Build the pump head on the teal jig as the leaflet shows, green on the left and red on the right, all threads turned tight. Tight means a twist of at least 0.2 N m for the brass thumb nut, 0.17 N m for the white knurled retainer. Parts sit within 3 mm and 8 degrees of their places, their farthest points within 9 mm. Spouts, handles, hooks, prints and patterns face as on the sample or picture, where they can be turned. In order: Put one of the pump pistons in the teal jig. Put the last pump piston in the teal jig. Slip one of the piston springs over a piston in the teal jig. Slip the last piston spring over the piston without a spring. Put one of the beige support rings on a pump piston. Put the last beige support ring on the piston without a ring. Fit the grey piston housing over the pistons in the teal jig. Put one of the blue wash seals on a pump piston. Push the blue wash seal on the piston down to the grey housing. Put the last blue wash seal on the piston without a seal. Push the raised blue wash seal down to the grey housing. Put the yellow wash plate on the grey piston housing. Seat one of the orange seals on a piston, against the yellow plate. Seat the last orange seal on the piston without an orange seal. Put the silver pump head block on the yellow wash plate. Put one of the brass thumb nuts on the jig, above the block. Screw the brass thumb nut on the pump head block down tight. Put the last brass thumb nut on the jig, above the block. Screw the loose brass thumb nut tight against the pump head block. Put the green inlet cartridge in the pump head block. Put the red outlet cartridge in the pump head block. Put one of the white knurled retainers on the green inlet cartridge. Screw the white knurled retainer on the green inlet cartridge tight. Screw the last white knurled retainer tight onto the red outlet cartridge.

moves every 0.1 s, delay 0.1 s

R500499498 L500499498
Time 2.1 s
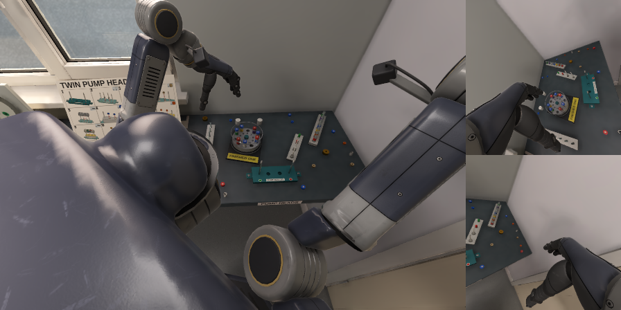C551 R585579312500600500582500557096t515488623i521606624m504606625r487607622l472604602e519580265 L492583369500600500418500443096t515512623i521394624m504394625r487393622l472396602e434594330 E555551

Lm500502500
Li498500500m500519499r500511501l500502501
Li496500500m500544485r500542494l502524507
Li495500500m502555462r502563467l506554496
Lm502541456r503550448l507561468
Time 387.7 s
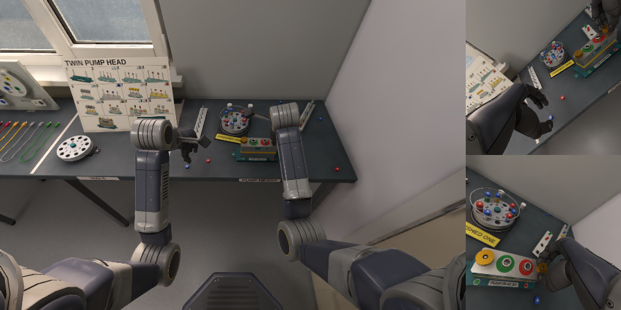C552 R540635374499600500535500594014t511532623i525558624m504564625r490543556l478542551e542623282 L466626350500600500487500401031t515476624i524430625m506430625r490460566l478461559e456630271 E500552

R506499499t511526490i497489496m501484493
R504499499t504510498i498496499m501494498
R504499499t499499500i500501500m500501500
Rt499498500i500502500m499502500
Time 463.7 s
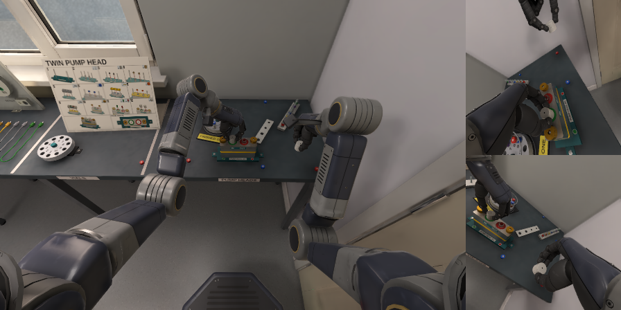C552 R552612349500600500500500600018t515530624i524562626m506563625r490543556l478541551e548625281 L500632375500600500402500479019t516471625i524437626m506437625r490458557l478459552e459606302 E500552

L500499499500480501500t500502500i500498500m500498500
L500499499500462501500t500502500i500497500m500497500
L500500498500454500500m500498500
L500500498500452500500
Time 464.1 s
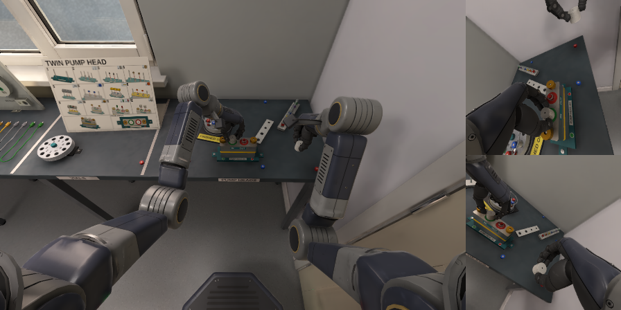C552 R552612349500600500500500600018t515530624i524562626m506563625r490543556l478541551e548625281 L500632375500600500423500437024t515473625i524434626m506434625r490459558l478460553e461614294 E500552

L500500499500452501500r500500502l501500501e515513480
Rt500512497m501495498 L500500499500452501500r500500504l501502503
L500500499500452501500t500500499l501502503
L500500499500452501500r500500502l501502503
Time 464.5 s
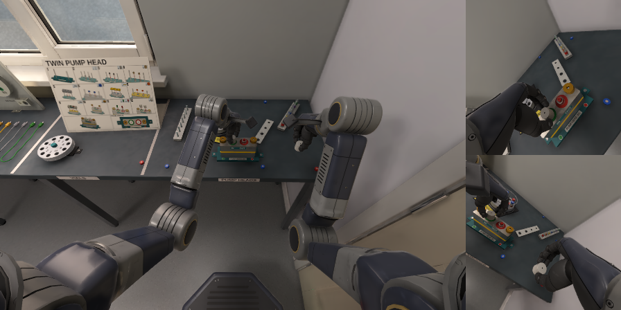C552 R552612349500600500500500600018t514530624i524562626m507563625r490543556l478541551e548625282 L500632375501600499484499401025t516473625i524434626m506434625r490460561l479461555e467618287 E500552

L500499500501452501500r500500502l500500502
L500499499500452501500r500500502l500500502
L500499499500452501500r500500502
L500499499500456501500t499497500i500505500m500504500r500500503l500499502
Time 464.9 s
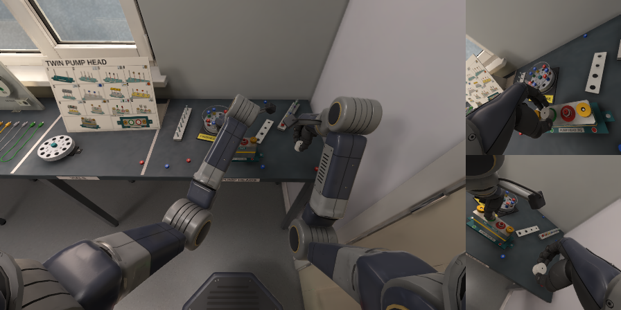C552 R552612349500600500500500600018t514530624i524561626m507563625r490543556l478541551e548625282 L500632375501600500553500415025t516473624i524434626m506434625r490460563l479462558e477612290 E500552

L499499499500473501500t499496500i500506500m500505500
Rt502512496 L499499499500493501500t500496500i500506500m500505500
L499500498500518500500t501500500i500502500m500501500
L499500498499538499500t501495499i499503499m500502499
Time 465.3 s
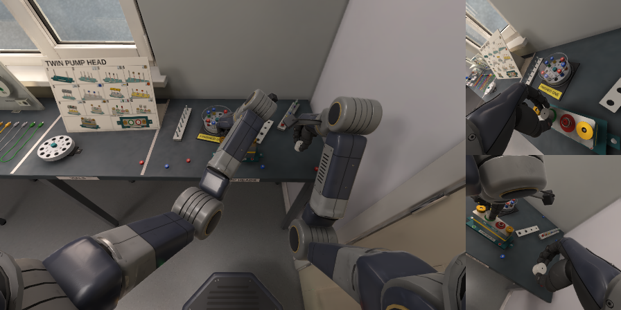C552 R552612349500600500500500600018t514530624i524561626m507563625r490543556l478541551e548625281 L500631375500600500568500427020t515472625i524438626m507437626r490460566l478461559e481607292 E500552

L499500498499547499500t500491498i499505498m500504498r500500497l501500498
L500500499500548499500t500488497i499507498m500505498
L500500499500548499500t499489497i499507498r500500497l501500497
Rt503512497m499495498 L500500499500548499500r500500497
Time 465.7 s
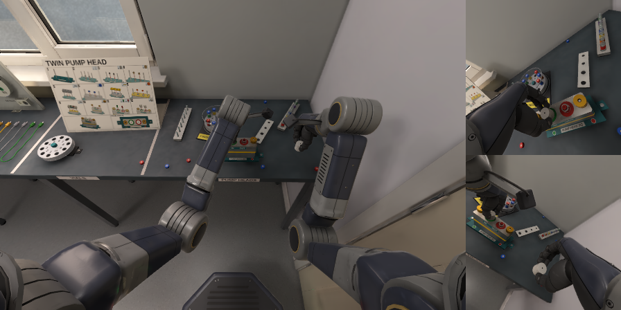C552 R552612349500600500500500600018t514530624i524561626m507563625r490543556l478541551e548625282 L501632375500600499498499400018t516470624i524438626m507437625r490460563l479461557e469618287 E500552

L500500499500548499500r500500497l500500498
L499499499500548499500r500500497l500500498
L499499499500548499500
L500499499501548499500r500499497l500499498
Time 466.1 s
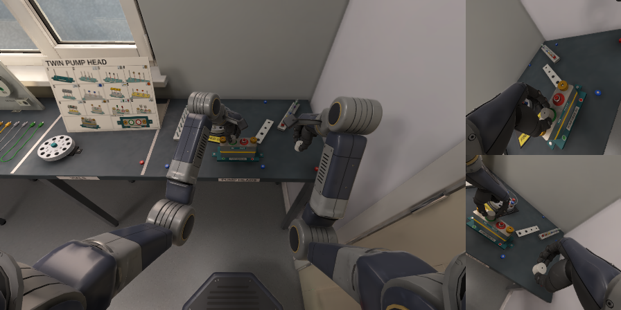C552 R552612349500600500500500600018t515530624i524562626m506563625r490543556l478541551e548625282 L500632375500600499432499426018t515471624i524438626m507437625r490460560l479461554e463616292 E500552

L500499499500548499500
L499499499500545499500t500492498i499504499m500503499
L499499499500528499500t500497500i500501500m500501500r500501501l500501500
L500499499500507500500t500501500i500499500m500499500l500501501
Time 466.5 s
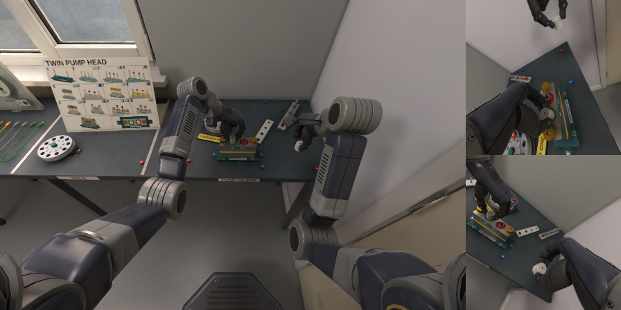C552 R552612349500600500500500600018t515530624i524562626m506563625r490543556l478541551e548625281 L500632375500600499403500477019t516471624i524438626m507437625r491459558l479460553e459606302 E500552

L500499499500482501500t499502500i500498500m500498500
L500500498501462501500t499503500i500497500m500497500
L500500498501453500500
L500499499500452500500t500501500
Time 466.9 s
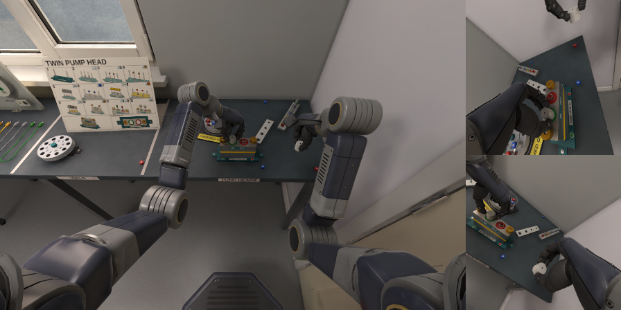C552 R552612349500600500500500600018t515530624i524562626m506563625r490543556l478541551e548625281 L500632375500600500417499444024t515474625i525435626m507435626r491460559l478461554e460612297 E500552

L500499499500452500500t500499500i499498500m500499500r500500503l500500502
L500499499500452501500e517507485
L500500499500452501500r500501503
L500500499500452501500r500500502l500500502
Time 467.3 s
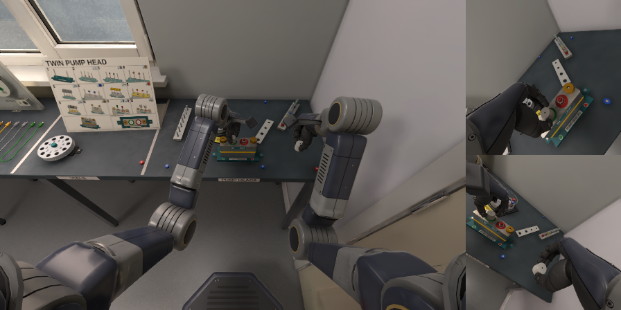C552 R552612349500600500500500600018t515530624i524562626m506563625r490543556l478541551e548625282 L500632375501600499484499401025t515473625i524433626m507433626r491460562l478461556e467618287 E500552

L500499499500452501500r500500502
L500499499500452501500i500500499
L500499499500452501500r500500502l501500502
Rt500512497 L500499499500456501500r499499502l501500502
